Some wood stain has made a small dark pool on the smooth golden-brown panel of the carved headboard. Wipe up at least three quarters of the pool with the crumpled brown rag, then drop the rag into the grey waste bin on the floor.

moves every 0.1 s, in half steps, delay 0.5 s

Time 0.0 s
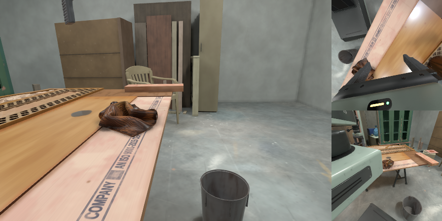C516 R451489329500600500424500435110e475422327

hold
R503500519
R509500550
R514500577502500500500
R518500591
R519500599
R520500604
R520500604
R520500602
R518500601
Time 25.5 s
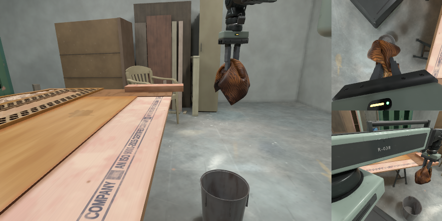C516 R573518454499600500402499481023e577451429

hold
hold
hold
hold
hold
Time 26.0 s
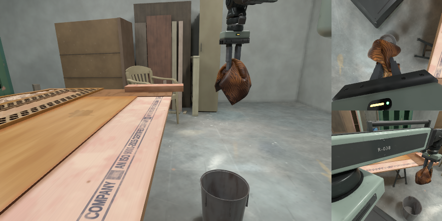C516 R574518454500600500402500482023e578451429

hold
hold
R500502500
R500504500
R500510500e502510500
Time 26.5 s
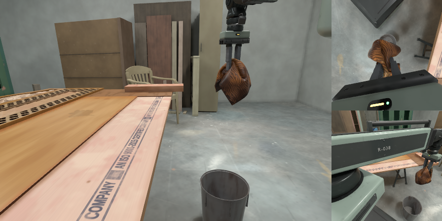C516 R574518454500600500402500482023e578451429

R500518500e502518500
R500524500e502526500
R500530500500504500500e502530500
R500536500e502536500
R500542500e500540500
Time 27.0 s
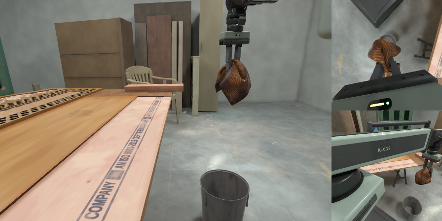C516 R574518454500600500402500482023e578451429

R500548500e500542500
R500554500e500544500
R500558500e502544500
R500556500e502544500
R500558500e500544500
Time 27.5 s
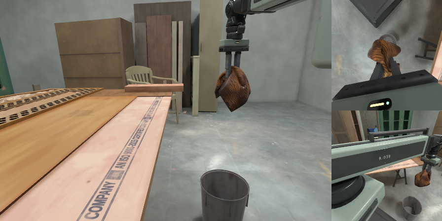C516 R574527454500600500401500483023e578458429

R500556500e500544500
R500556500e500544500
R500556500e500542500
R500556500e500544500
R500556500e500544500
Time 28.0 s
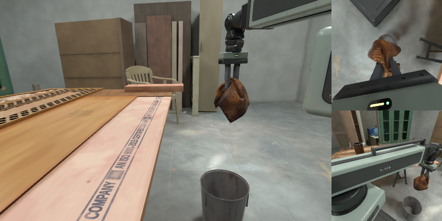C516 R574539454500600500401500483023e578471429

R500556500e500544500
R500556500e502544500
R500556500e502544500
R500558500e500544500
R500554500e500544500
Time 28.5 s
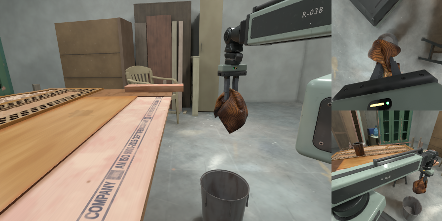C516 R574552454500600500401500483023e578483429

R500556500e500544500
R500556500e502544500
R500556500e502544500
R500558500e502544500
R500558500e500544500
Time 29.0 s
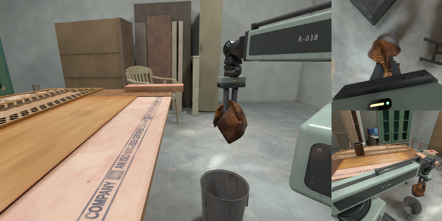C516 R574564454500600500401500483023e578496429

R500556500e500544500
R500558500e500544500
R500556500e502544500
R500554500e502544500
R500556500e502544500
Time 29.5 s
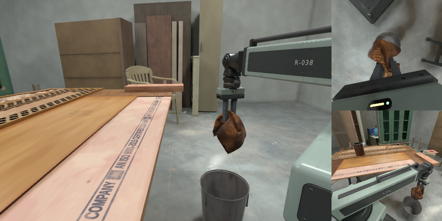C516 R574576454500600500401500483023e578508429

R500558500e500544500
R500556500e500544500
R500556500e500544500
R500556500e502544500
R500556500e502544500
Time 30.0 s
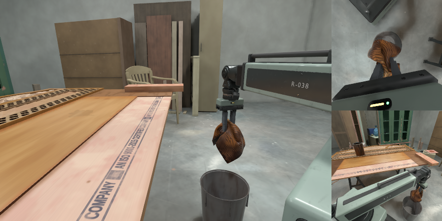C516 R574589454500600500401500483023e578521429

R500556500e502544500
R500554500e500544500
R500552500e500544500
R500546500e500544500
R500538500e502538500
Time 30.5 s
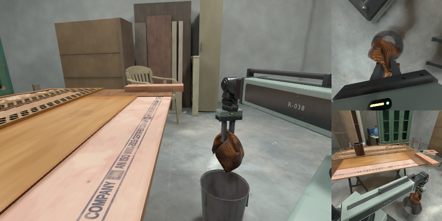C516 R574601454500600500401500483023e578533429

R500526500e502528500
R500516500e502518500
R500510500e502510500
hold
hold
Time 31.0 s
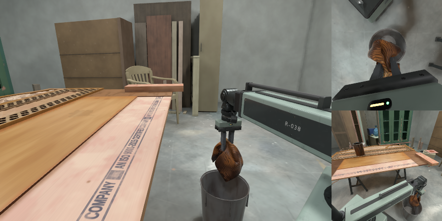C516 R574614454500600500401500483023e578546429

hold
hold
R500500500500500500540
R500500500500500500540
R500500500500502500540
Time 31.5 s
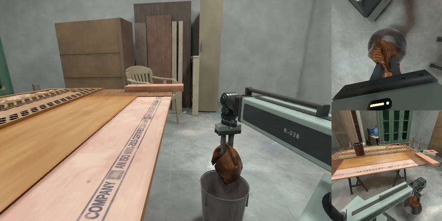C516 R574617454500600500401500483023e578550429

R500500500500502500540
R500500500500502500540
R500500500500500500540
R500500500500500500533
hold
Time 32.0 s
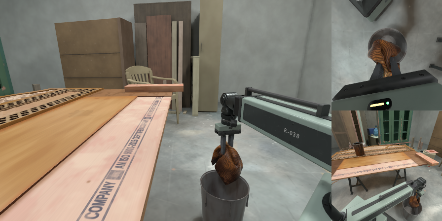C516 R574617454500600500402500482023e578550429

hold
hold
hold
hold
hold
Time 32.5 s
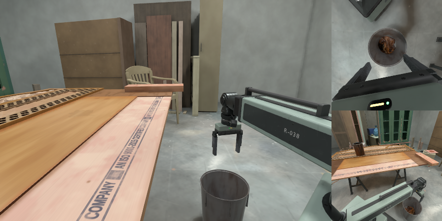C516 R574617454500600500402500483110e578550429

R500496500
R500482500e500484500
R500466500e500466500
R500452500e500458500
R500448500e500456500
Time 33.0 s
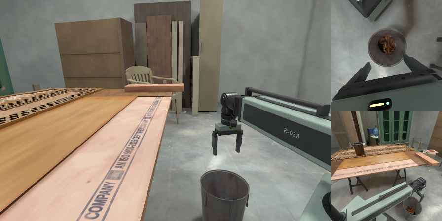C516 R574617454500600500402500483110e578550429

R500448500e500456500
R500456500e500456500
R500470500e500472500
hold
hold
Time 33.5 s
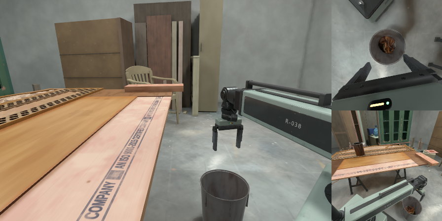C516 R574610454500600500402500483110e578544429

R500502500
hold
hold
hold
hold
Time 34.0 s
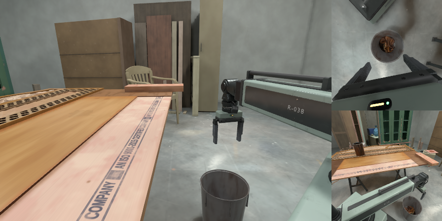C516 R574602454500600500402500483110e578535429

hold
hold
hold
hold
hold
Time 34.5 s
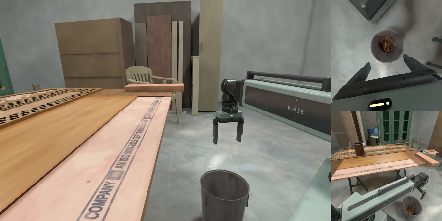C516 R574602454500600500402500483110e578535429

hold
hold
hold
hold
hold
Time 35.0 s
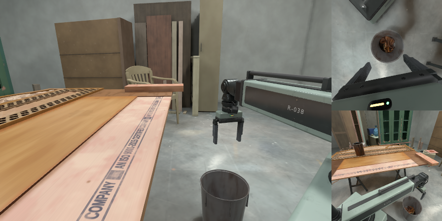C516 R574602454500600500402500483110e578535429

hold
hold
hold
hold
